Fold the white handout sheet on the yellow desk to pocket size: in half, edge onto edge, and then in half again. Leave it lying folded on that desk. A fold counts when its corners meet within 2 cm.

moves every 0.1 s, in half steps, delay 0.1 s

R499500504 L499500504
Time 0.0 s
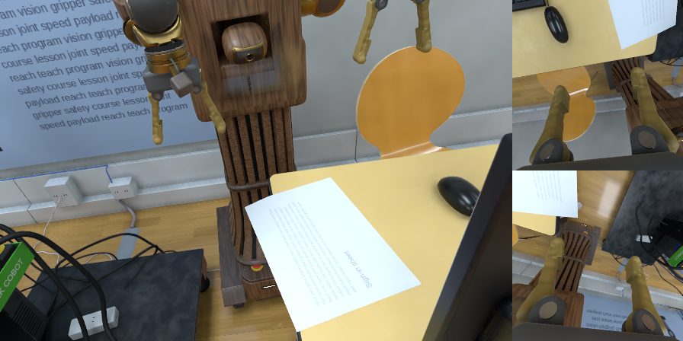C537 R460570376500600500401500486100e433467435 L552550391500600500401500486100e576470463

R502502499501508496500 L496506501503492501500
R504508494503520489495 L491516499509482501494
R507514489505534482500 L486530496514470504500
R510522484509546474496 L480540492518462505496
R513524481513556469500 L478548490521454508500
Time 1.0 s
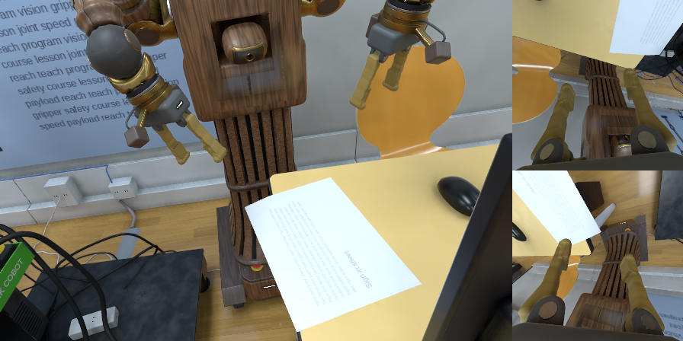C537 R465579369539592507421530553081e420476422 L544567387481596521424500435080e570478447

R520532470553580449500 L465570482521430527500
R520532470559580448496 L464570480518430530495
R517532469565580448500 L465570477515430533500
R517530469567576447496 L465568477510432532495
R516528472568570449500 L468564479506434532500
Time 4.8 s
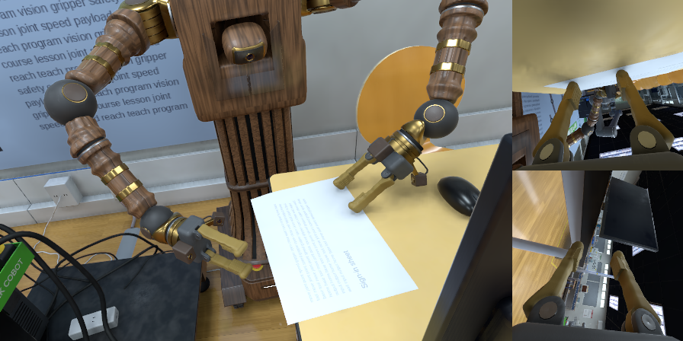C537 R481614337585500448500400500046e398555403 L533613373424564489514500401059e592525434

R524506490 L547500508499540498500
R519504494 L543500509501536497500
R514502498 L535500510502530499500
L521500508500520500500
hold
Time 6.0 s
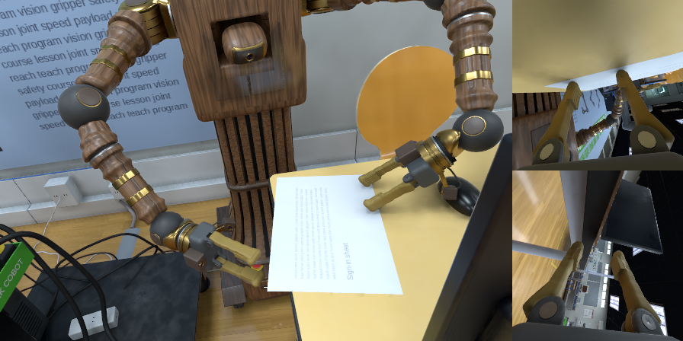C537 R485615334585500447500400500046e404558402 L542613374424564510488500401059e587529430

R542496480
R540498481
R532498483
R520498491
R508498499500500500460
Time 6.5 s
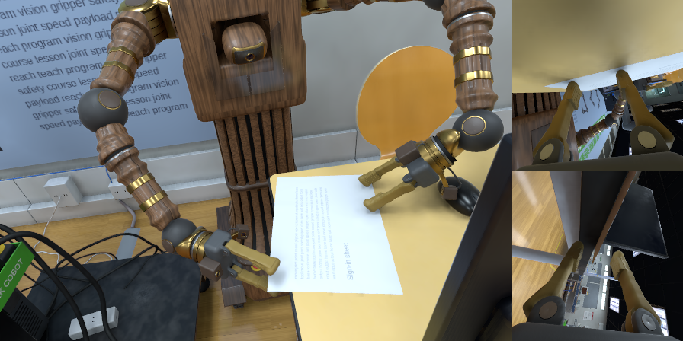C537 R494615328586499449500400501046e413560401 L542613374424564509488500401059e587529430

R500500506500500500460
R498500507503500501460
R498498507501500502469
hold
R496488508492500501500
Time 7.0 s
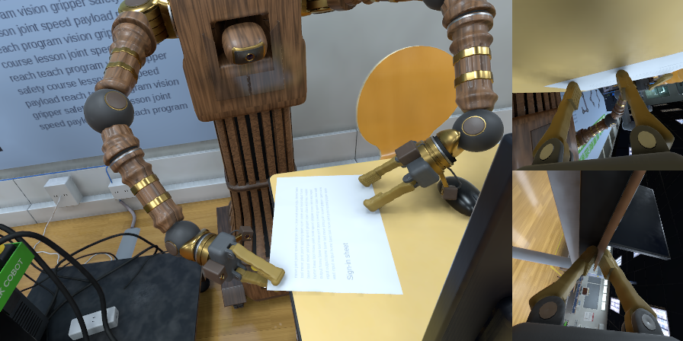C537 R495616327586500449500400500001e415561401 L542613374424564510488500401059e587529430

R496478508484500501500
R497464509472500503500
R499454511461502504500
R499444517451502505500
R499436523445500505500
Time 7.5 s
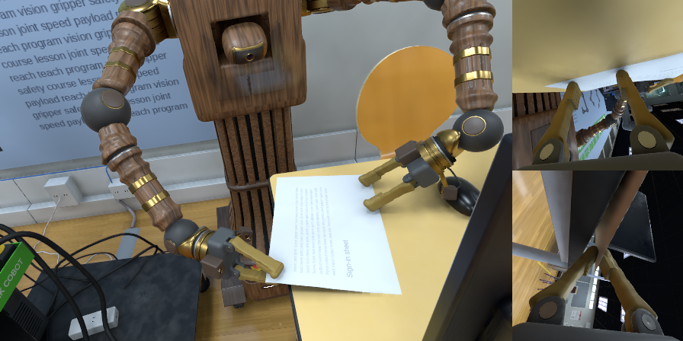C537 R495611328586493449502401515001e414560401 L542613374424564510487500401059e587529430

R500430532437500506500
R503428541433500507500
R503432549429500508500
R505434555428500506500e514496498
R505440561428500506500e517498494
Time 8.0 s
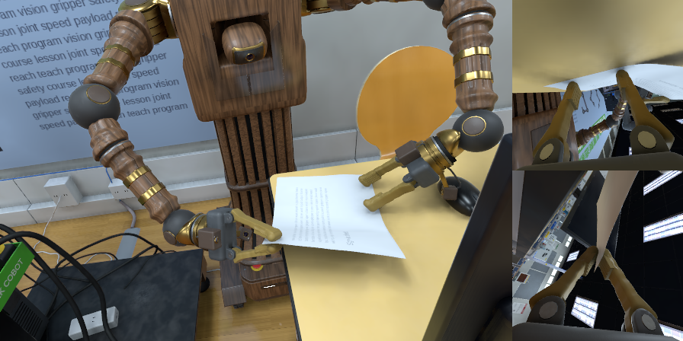C537 R496596334587475457507420560001e409557401 L542613374424564510487500401059e587529430

R507446567428498506500e514500498
R506454572427498507500e512506498
R505464576427500507500
R507472580428500506500
R507480582428500506500
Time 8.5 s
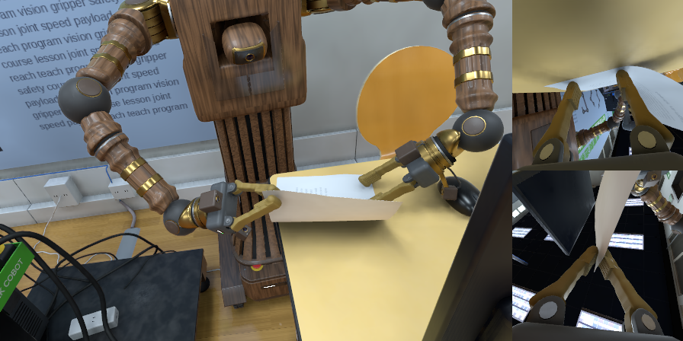C537 R497585349589461476510465593001e406553400 L542613374424564510487500401059e587529430

R507488582429498508500
R508498584427498509500
R507506582427500507500
R507516582427500507500
R508526577426498513500
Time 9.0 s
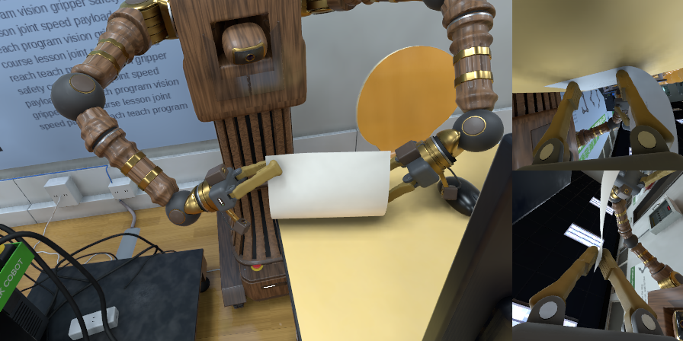C537 R499583367591459499511521597001e404551400 L542613374424564510487500401059e587529430

R507534573425496522500
R507542569425494528500
R506548565423494529500
R506554557423492529500
R503556549425490528500e523470493
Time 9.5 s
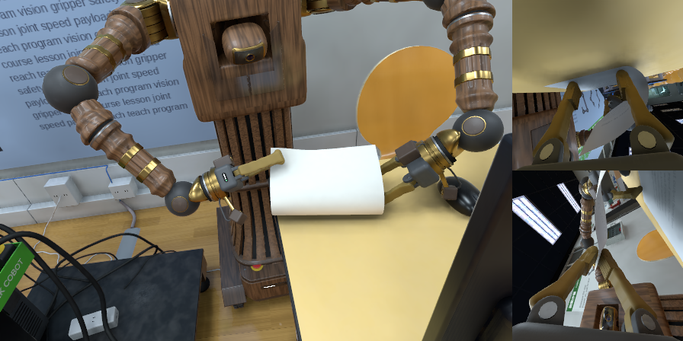C537 R501591383596480520500572569001e403546399 L542613374424564510487500401059e587529430

R503560541429488527500
R501558535431486526500
R500558527436486525500
R499552521442486523500
R499546515452488520500
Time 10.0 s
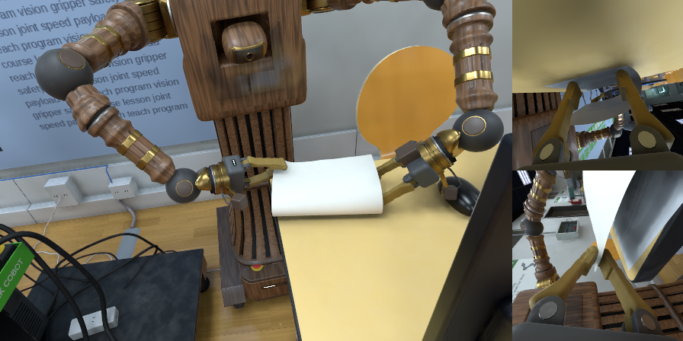C537 R502605391594515530478596520001e404538398 L542613374424564510487500401059e587529430

R499538511461490517500
R500528506472492511500
R499516504482494508500
R499508503
hold
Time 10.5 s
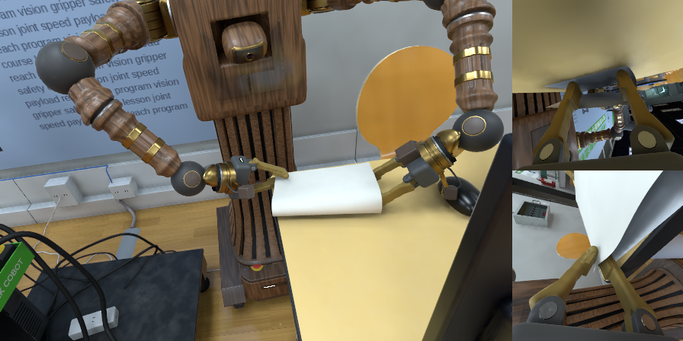C537 R502613393589534530467594490001e407536398 L542613374424564510487500401059e587529430

hold
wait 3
L504494505
L512486505
L530476501e494522496
L544466500499502498500
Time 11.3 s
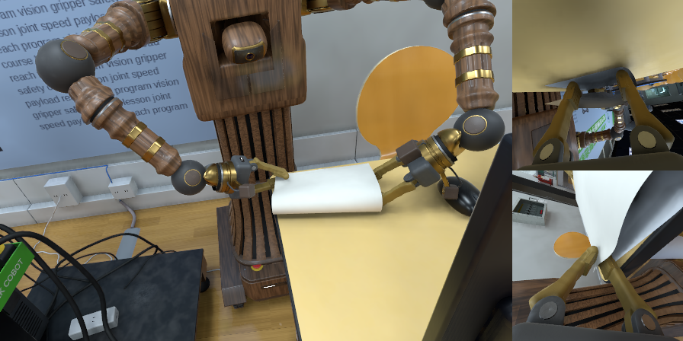C537 R502613393588535531466594489001e407535398 L543613374424564510487500401059e587528431

L547450502499510490500
L537432503497524484504
L520422504495534478500
L506422506494542475513
L494426508491548473500
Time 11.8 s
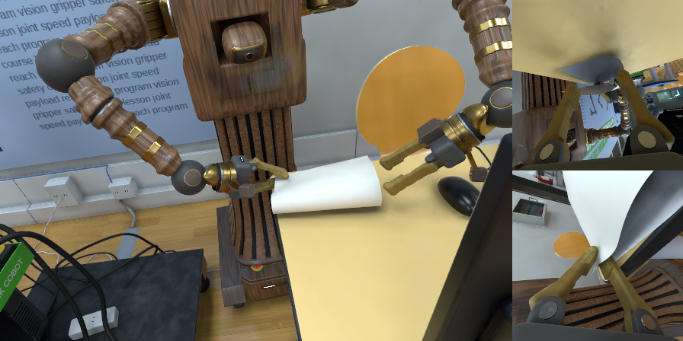C537 R502613393588535531466594489001e407535398 L551601373430570517476499403063e587521432

L487430506489554472508
L481442506485558473500
L477458505483562472507
L464478505476568472500
L450490501470574472506
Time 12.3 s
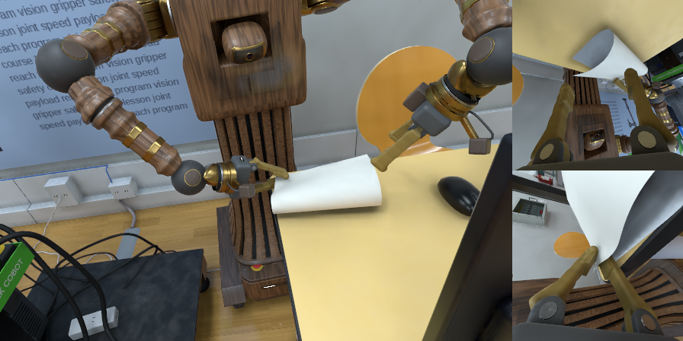C537 R502613393588535531466594489001e407535398 L548587373458585533438499421086e575508428

L427498500460584475500e417476478
L410500500455590477506e418470486
L399500501450590482500e424468493
L399498499450584487500e434470498
L413498498454566494500e452480501
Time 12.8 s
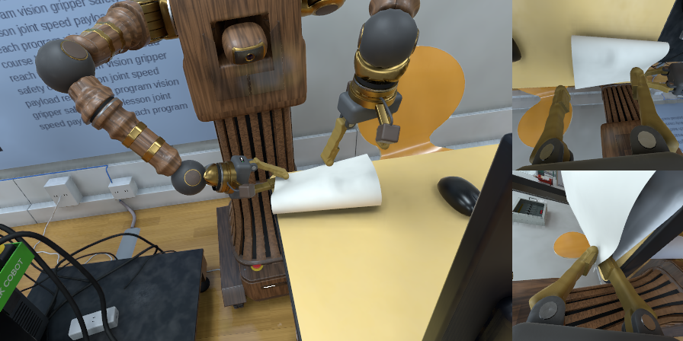C537 R502613393588535531466594489001e407535398 L532586373494598519403499476098e559495428

L432500499462548500500e466490498
L458512499472526503500e479504492
L479528499478510503500e484518484
L491554497482502502500e485536473
L494572496484500501500
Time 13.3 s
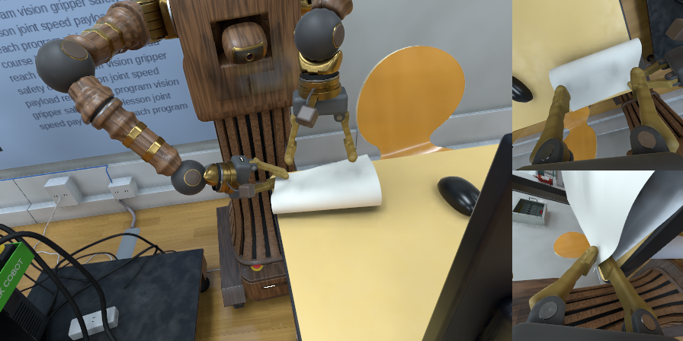C537 R502613393588535531466594488001e407535398 L518589372499600492401500511098e551487431

L496580495488500502500
L496576495490500501500
L498562492
L497548490
L498538486
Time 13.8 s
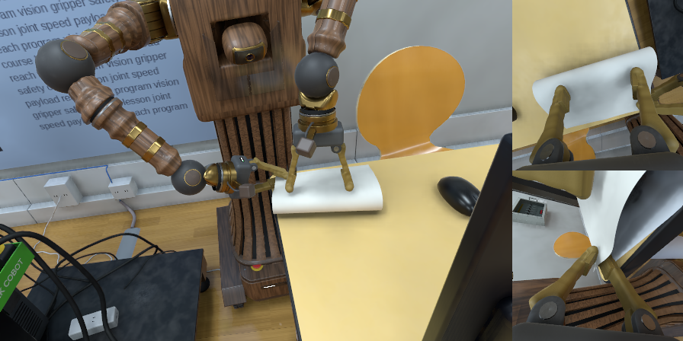C537 R502613393588535530466593488001e407535398 L517606369498599483401500511098e544495425

L496530482
L496522474
L496514468
L495510466
L496510468
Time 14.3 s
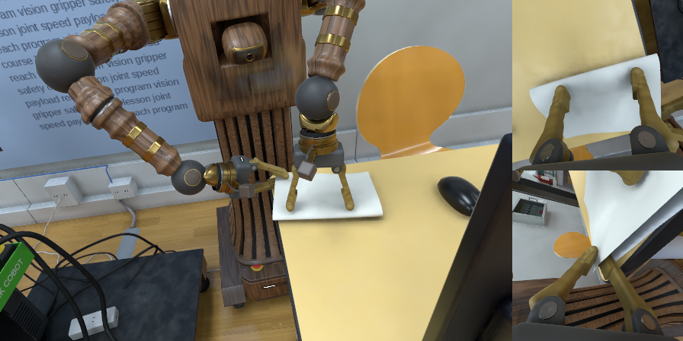C537 R502613393588536530466593488001e407535398 L517612364498598483401500511098e543501422

L496514476
L496518489
L497512497
L498506501
hold
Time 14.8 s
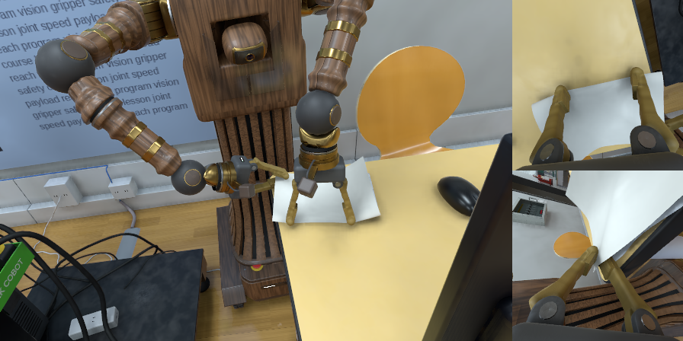C537 R502613393588536530466593489001e407535398 L516615359498599483401500511098e543507419

L499502503500500500500
hold
hold
hold
L501486502
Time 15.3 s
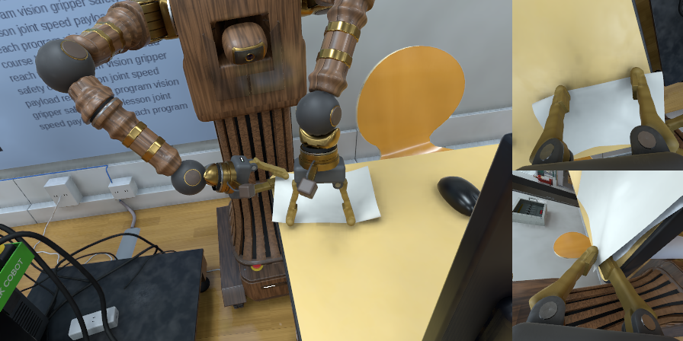C537 R502613393588536530466593488001e407535398 L516616359498599483401500511098e543508419

L503470503
L514460506504500501500
L529462512512500498490
L548474518518500498471
L560488525524500496500
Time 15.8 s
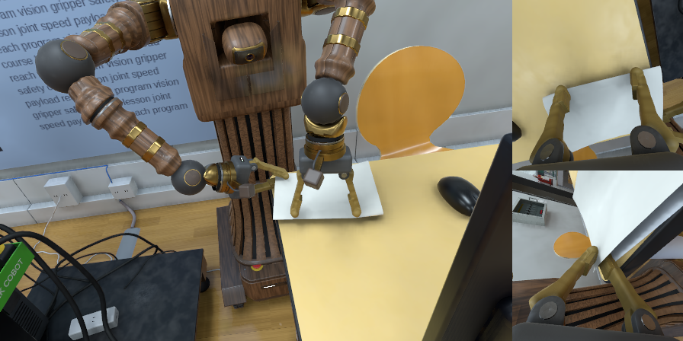C537 R502613393588535530466594489001e407535398 L519609359499599487401500511093e546505420

L564498528525500498500e546554487
L555504527522500497500e537558486
L538514521516500497500e520556485
L521524514
L509530508504500499500
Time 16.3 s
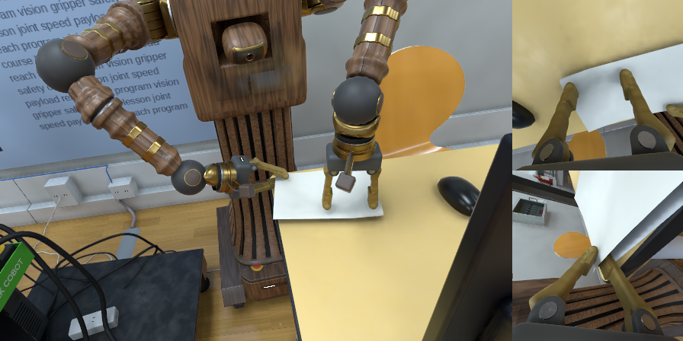C537 R502613393588536530466593488001e407535398 L532611364500600504401500511069e557509420

R499500504500500500515 L504528505502500499500
R499496504 L501518504
R499490503 L501508504
R494494502501502497500
R489496499503502495500
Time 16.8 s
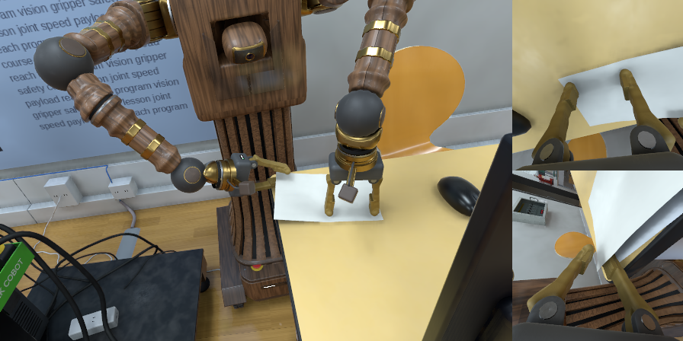C537 R502611393588535531467594488015e407534398 L532615364500600505401500511069e556512419

R480492496505502490500
R468488493504500486500
R452486488505500484500 L499500504
R442486483508500485500 L499500504500498500500
R450486482513502489500 L501500508506490500500
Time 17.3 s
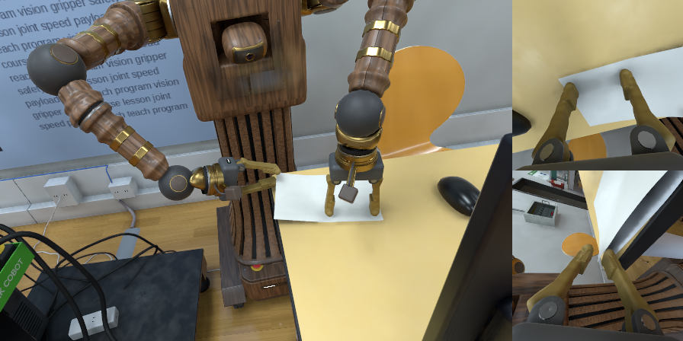C537 R495609391591526531475597491016e401536399 L532615364501600505401500511069e556512419

R464488486522506491505 L504500511510482499500
R470484484539510492500 L505498515516472499500
R464480478558514490509 L506498519519464500500
R452474469576518488500 L505498522524456503500
R447472465590522486506 L505498523527452504500
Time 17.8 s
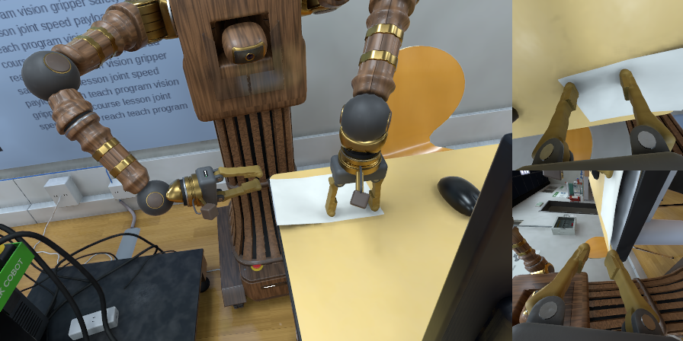C537 R486606386595510530483596521027e396540401 L533615366499599515400500492069e555514418

R443470460601524482500 L504498524530448507500
R444470455609524480506 L500498527530444509500
R447472454612522481500 L498498526530442514500
R454476456612520481505e490530509 L494498527528440516500
R466480459605518481500e497524505 L491498524527438519500
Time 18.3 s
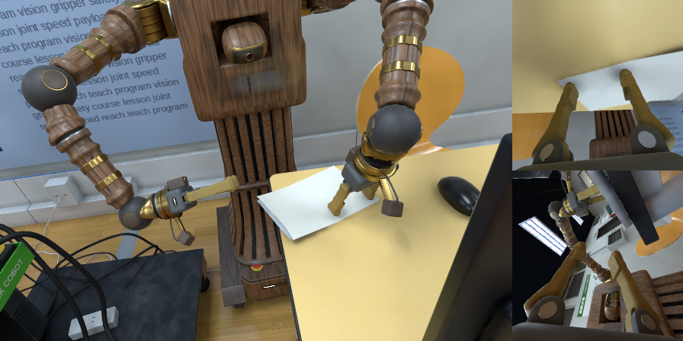C537 R474600376598480507504551586041e389547404 L533614370481593533412500452069e558521418

R477488461597516481504 L486498523528438521500
R491496465591514483500 L482498523524440524500
R502502468587512483505 L480498521521442527500
R511510469589512482500 L477498520517444526500
R517518467591510481506 L476498518515446527500e545544515
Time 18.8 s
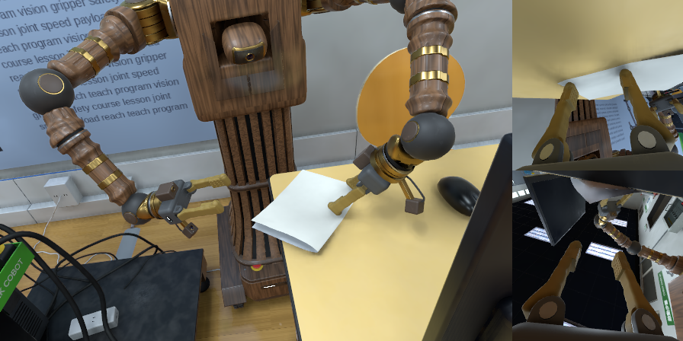C537 R471598367593472477517477596052e386549406 L530614374450580534443500418069e567526420

R521524468593508481500 L478498516512452524500e540542514
R526528469591506481504 L479498513509456522500e539542517
R528530470589506482500 L481498512506462519500e529536512
R529532472585506483504 L485498511506470517500
R527532474579504483500 L490498509501480510500
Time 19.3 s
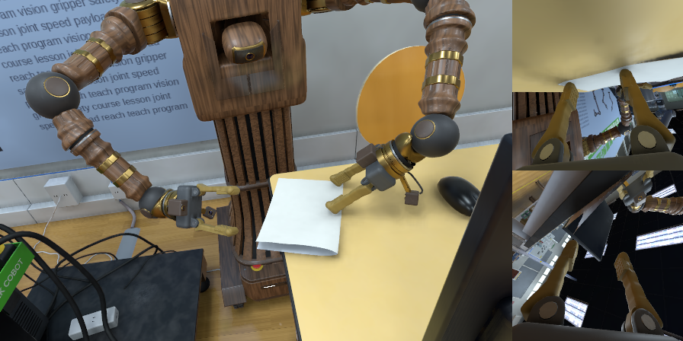C537 R476605359588483455513418556065e389550405 L525613376428567519475500403069e580528426

R527532479572502483503
R524528482562502484500 L497500505501498502500
R518524486553502487500
R513516489537500492500
R511510494525500494500
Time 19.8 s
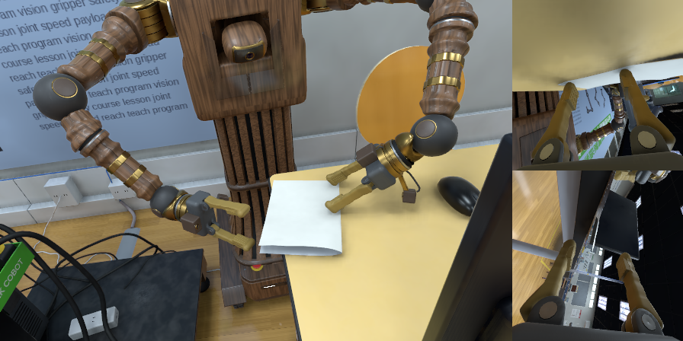C537 R481611354586497449502400508069e393551404 L524613376425564515481500402069e583529428

R506504498514500498500
hold
hold
hold
R510498499
R523498493 L499500504499500498500
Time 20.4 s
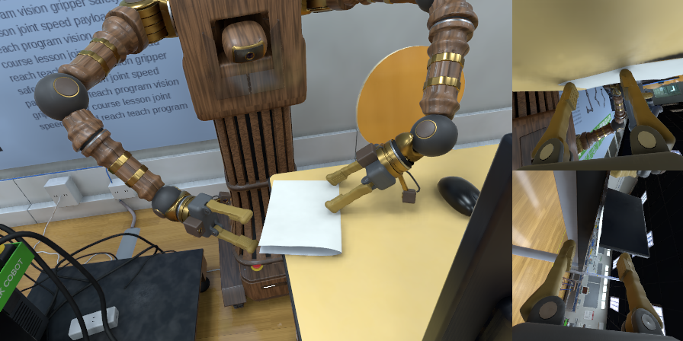C537 R482613353586500449500400500069e394551403 L524613376424564515481500402069e583529428

R537498484500498500500
R542498480500496500500
R539496479
R534498483500498500460
R522504491500500500460
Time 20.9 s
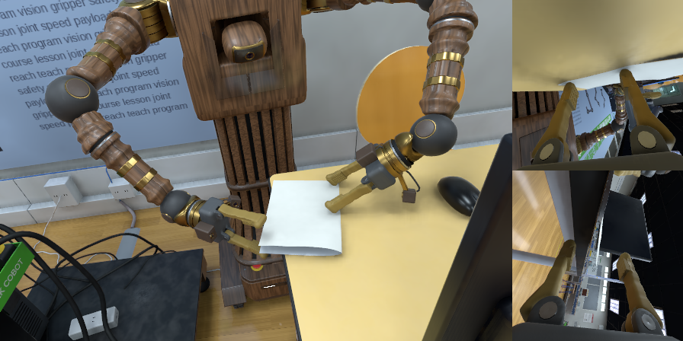C537 R490613348587500450500400500069e400552401 L524613376425564515481500402069e583529428

R510510499500500500460
R501514504500500500460
R499512504498500501470
R499508504
hold
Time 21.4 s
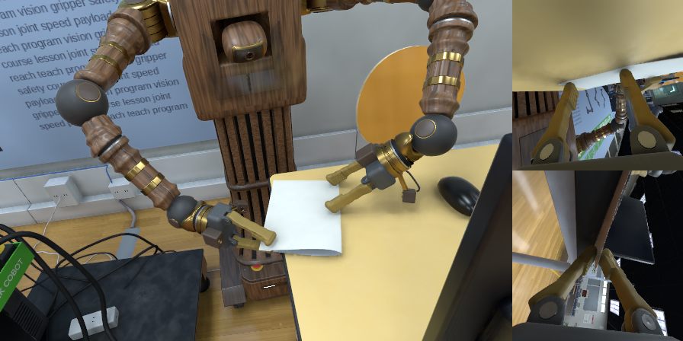C537 R493615347587500451500400500001e404555401 L524613376425564515481500402069e583529428

R499494504492500502500
R499484504480500504500
R500472506465500507500
R499462511452500507500
R500456515442500508500
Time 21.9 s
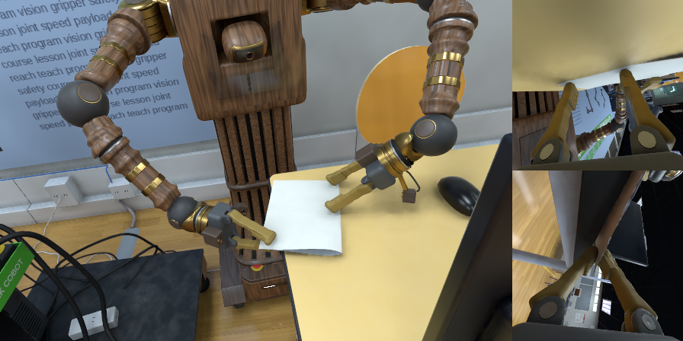C537 R493613347587496451502401511001e404555401 L524613376425564515481500402069e583529428

R500450521434500511500e519504494
R502450527428500513500e519502494
R504448532426500511500
R506452538424500512500
R505456542424500512500
